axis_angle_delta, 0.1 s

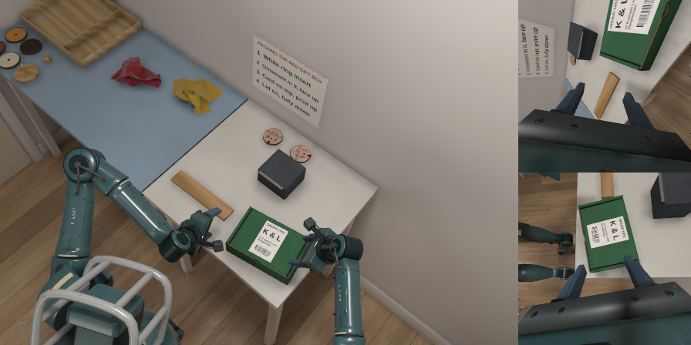R 534 -121 969, -6 54 -84, 98 18 5, 69. L 435 123 963, 72 14 -68, -67 -12 -73, 70. Base. Camera 60 -347 2215, 40 33 -85, 66 -76 2

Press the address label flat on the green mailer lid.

done
